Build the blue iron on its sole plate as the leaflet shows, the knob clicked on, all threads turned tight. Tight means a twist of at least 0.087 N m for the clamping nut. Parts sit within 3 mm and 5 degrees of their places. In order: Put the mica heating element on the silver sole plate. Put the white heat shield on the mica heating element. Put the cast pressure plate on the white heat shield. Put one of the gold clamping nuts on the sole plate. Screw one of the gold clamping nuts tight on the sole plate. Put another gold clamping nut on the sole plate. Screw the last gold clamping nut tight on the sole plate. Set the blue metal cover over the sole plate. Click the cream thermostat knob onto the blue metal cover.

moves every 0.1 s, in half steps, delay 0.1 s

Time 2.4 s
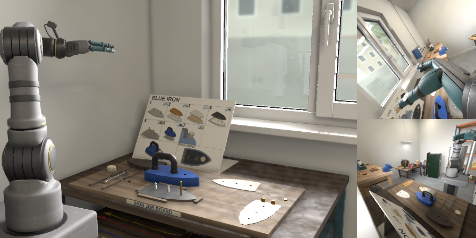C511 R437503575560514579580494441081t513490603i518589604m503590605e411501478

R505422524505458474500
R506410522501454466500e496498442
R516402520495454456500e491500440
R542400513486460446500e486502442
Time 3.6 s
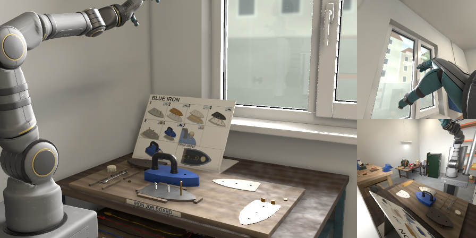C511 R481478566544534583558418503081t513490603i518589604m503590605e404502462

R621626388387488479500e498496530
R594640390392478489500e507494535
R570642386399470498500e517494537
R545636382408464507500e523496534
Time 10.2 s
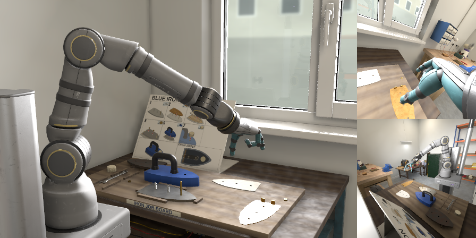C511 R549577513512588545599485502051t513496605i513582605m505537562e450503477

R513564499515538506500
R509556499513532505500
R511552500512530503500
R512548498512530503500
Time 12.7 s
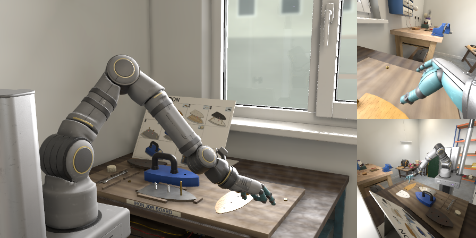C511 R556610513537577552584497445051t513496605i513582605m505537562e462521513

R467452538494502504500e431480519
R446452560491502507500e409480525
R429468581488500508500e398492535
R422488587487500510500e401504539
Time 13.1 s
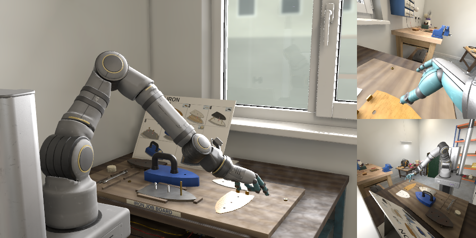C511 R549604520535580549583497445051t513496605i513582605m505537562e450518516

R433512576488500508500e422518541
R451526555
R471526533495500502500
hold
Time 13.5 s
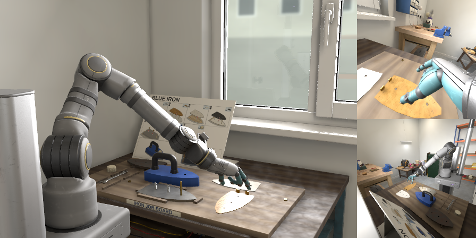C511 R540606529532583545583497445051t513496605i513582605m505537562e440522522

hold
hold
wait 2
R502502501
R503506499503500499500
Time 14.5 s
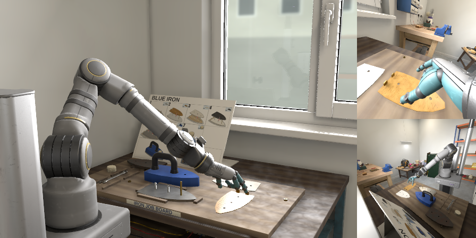C511 R540609530533583546584498445051t513496605i513582605m505537562e440525525

R503516499e494532526
R502516501505498498500e494530524
R502516501e495530522
R502516501505500498500e496530520
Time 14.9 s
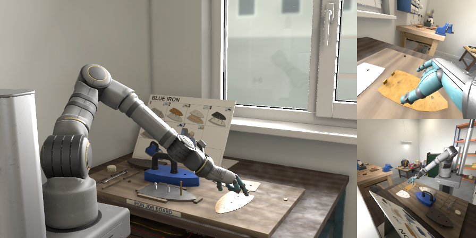C511 R540611530533581548584498446051t513496605i513582605m505537562e439529529

R503516499e493532521
R503514499504500500500e494532519
R503514499
R502514501
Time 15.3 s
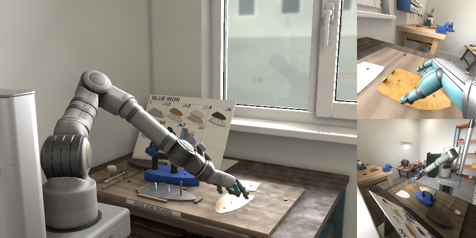C511 R540614530534580550584499446051t513496605i513582605m505537562e438534532

R500516500
R500516500e493532517
R501516498e492536518
R501516498e496530516
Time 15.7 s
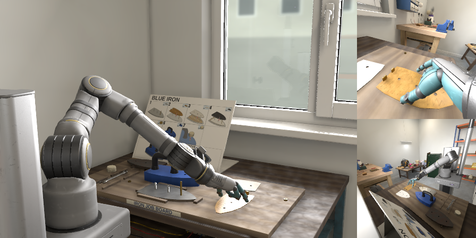C511 R540616530533580550584499446051t513496605i513582605m505537562e437538534

R500516500e500522511
R500516500e501518507
R500500500t499500500
hold
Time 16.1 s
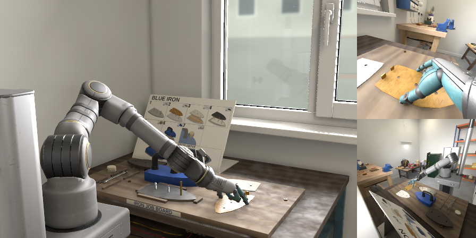C511 R540617530533580551584499446051t515496605i513582605m505537562e437540535

hold
Rt497501500
Rt497501500
hold
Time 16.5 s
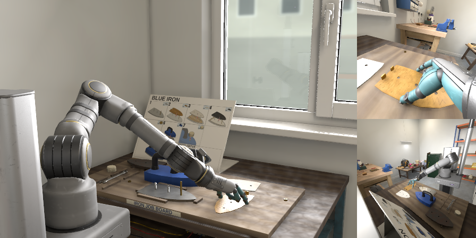C511 R540617530533580550584499446051t513496605i513582605m505537562e437540535

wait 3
R502502501
hold
Rt498501499
Rt497501499
hold
hold
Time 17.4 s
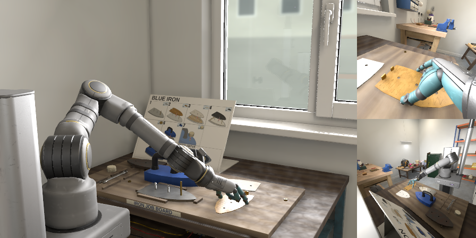C511 R540617530533580550584499446051t513496604i513582605m505537562e437540535

Rt498501501
hold
hold
hold
hold
hold
hold
Rt497501500
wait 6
Rt499503500i500496500
Rt500509500i500491500
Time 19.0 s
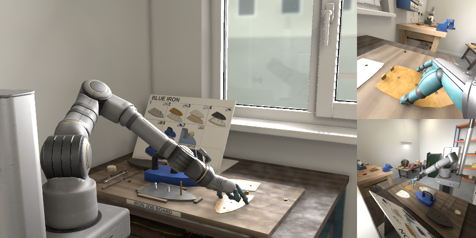C511 R540617530533580551584499446050t513496605i513581605m505537562e437540534

R500500500t500512500i500489500
Rt500508501i500495501m500500499
Rt500513501i500488501m500500497
R502500501501500498500t500518501i501483501
Ri501483500m500500497
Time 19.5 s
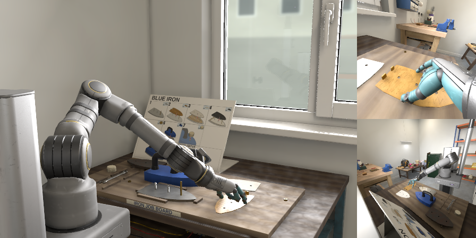C511 R540617530533580550584499446045t514499605i513578606m505537561e437540535

Rm500500497
hold
Rm500500497
hold
hold
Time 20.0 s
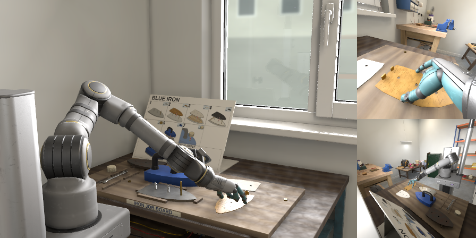C511 R540617530534579551584499446045t514499605i513577606m505537555e437540535

Rm500500498
hold
hold
Rm500501498
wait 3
R500498500
R500494500
R500490500
R500478500500498500500
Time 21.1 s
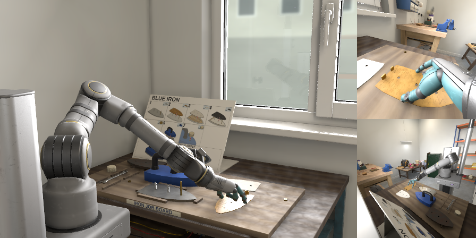C511 R540617530534579551584499446046t513499605i513577606m505538553e437540535

R497466501500494500500
R490454502500486500500
R482448506500476500500
R473448508500466500500
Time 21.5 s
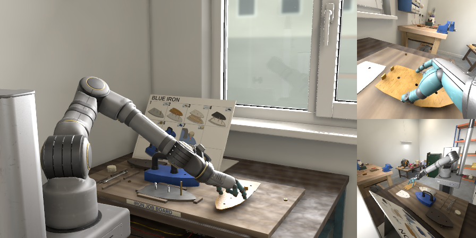C511 R539612531532579552586499449046t513499605i513577606m505538553e436535532

R462450512500458500500
R455456514500452500500
R450462516501450503500
R449468518501448503500
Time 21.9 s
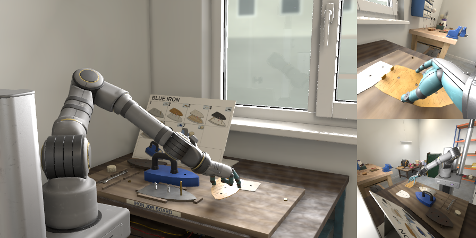C511 R533604533520579557595498469046t513499605i513577606m505538553e433529529

R447472517501448503500
R447476519500446500500
R447480519500446500500
R447484519502446501500
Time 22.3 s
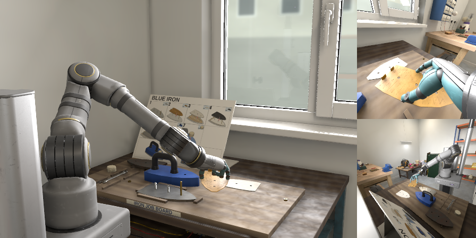C511 R525600535503579561600499496046t513499605i513577606m505538553e433525526

R447486519502448501500
R444488520501448503500
R443490522499448502500
R443492522499448502500
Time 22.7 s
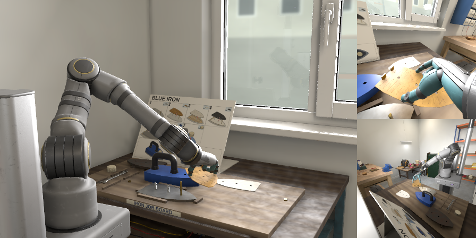C511 R516598538486579559597499523046t513499605i513577606m505538553e434522523

R443494522502448501500
R443496522502448501500
R443498522502446501500
R445500522499446502500
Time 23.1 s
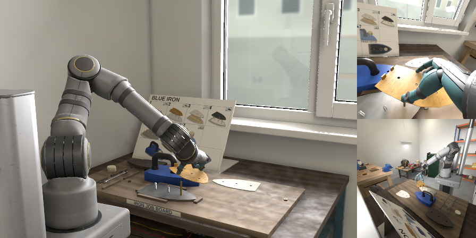C511 R506597541471579554588500548046t513499605i513577606m505538553e435521522

R445502522499446502500
R446506520499448502500e514506508
R448508521501450503500e513510510
R453510519501454503500
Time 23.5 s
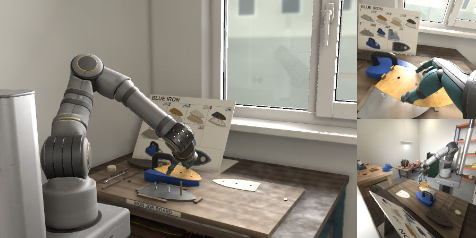C511 R497598544457579543571500571046t513499605i513577606m505538553e437521522

R460512518500460500500
R469516513500468500500
R474520511500478500500
R484516506
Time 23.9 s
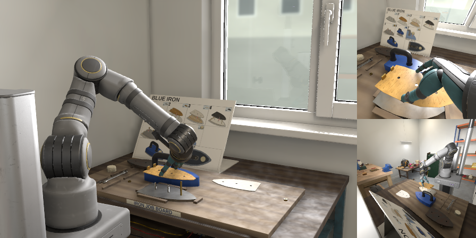C511 R491600547448579533555500584046t513499605i513577606m505538553e439523523

hold
R497504501
hold
hold
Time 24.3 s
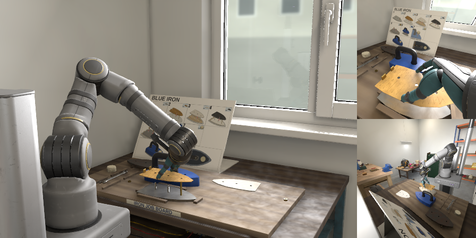C511 R489602547447579531552500586046t513499605i513577606m505538553e439523524

R503504499498502499500
R503508499498504499500
R503508499498506499500
hold
R502502501
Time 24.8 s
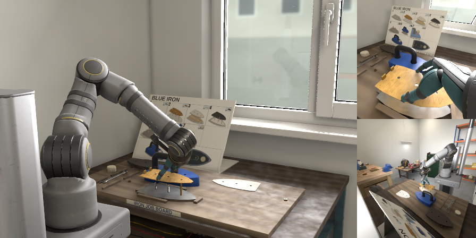C511 R489603547448579532553501585046t513499605i513577606m505538553e439524524

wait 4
R500500500
hold
hold
hold
R499500502
hold
hold
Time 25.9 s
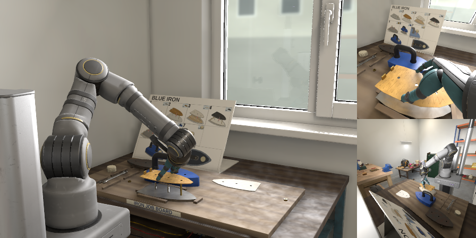C511 R489603547448579532554501584046t513499605i513577606m505538553e439524524

R500498500
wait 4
R503500499
hold
hold
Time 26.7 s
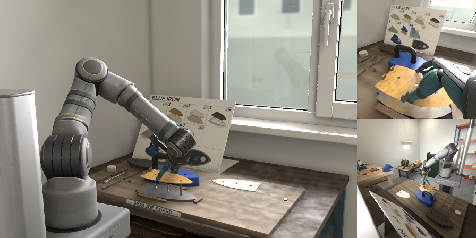C511 R489603547448579532554501584046t513499605i513577606m505538553e439524524

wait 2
R500502500
R500508500e498512504
R500512500e498516504
R502512501e499516502
hold
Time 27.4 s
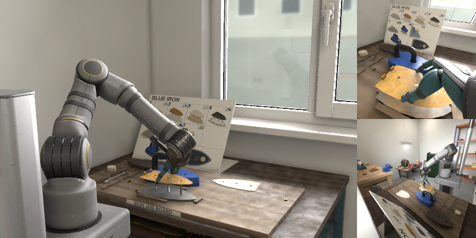C511 R489604547448579532554501584046t513499605i513577606m505538553e439525525

hold
hold
hold
R500496500
R500490500e500490500
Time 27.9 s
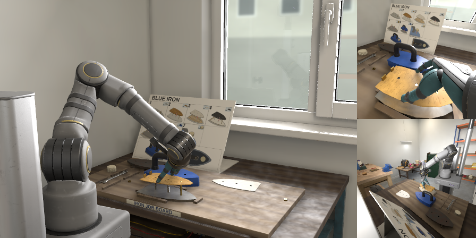C511 R489605547448579532554501584046t513499605i513577606m505538553e439526524

R500484500e500484500
R500484500e501484503
hold
hold
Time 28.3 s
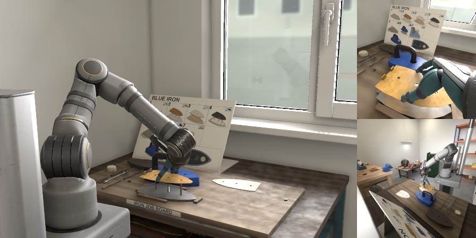C511 R489603547448579532554501584046t513499605i513577606m505538553e439524525

hold
R503498499
hold
hold
hold
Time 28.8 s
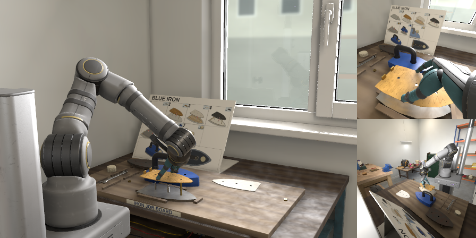C511 R489602547448579532554501584046t513499605i513577606m505538553e439523525

R500502500
R500510500e498512499
R500516500e498518499
R500516500e498518499
Re499510497
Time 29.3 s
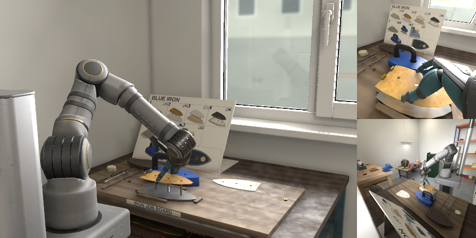C511 R489604547448579532554501584046t513499605i513577606m505538553e439525525

hold
hold
R502500501
hold
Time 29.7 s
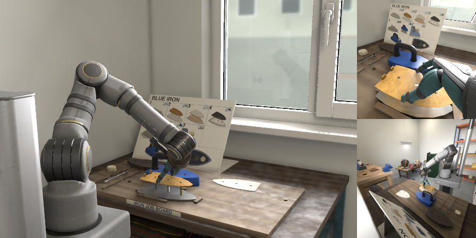C511 R489605547448579532554501584046t513499605i513577606m505538553e439526524

hold
R502502501
R500514500e500514500
R500532500e500532500
R500548500e500548500
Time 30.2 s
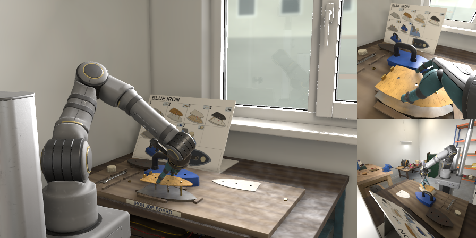C511 R489607547448579532554501584046t513499605i513577606m505538553e439527525

R502554501e500556500
R502546501e500548500
R502530501e500532500
hold
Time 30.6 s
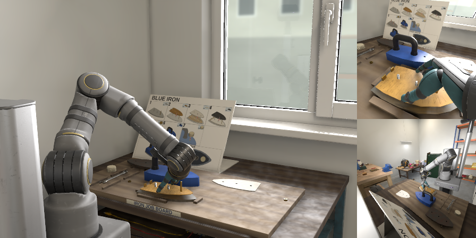C511 R489614547448579532554501584046t513499605i513577606m505538553e439535525

hold
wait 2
Rt500516501i500486501m500500501
Rt500507501i500495501m500499504
Rt500497500i499505500m500501506
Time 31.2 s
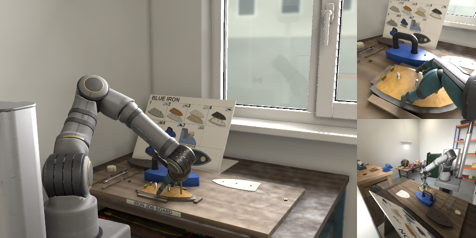C511 R489615547448579532554501584046t513499605i513577606m505538553e439536525

Rt500493500i500509499m500499508
Rt500492499i500509498m500499506
Rt500496499
hold
